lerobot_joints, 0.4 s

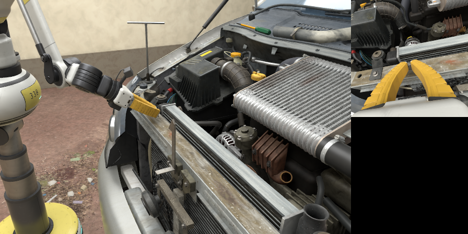R joints 35 58 156 51 66 -72, 681 -226 1058, 74 36 -57, 43 -90 -1, 8. Torso joints 327. Camera 755 -1155 1480, -1 90 -43, 100 1 0
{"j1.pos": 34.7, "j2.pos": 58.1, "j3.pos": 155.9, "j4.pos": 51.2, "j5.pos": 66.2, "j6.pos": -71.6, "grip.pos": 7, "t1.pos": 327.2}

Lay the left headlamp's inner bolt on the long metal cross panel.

{"j1.pos": 34.7, "j2.pos": 59.7, "j3.pos": 157.2, "j4.pos": 51.2, "j5.pos": 66.0, "j6.pos": -71.7, "grip.pos": 25, "t1.pos": 327.3}
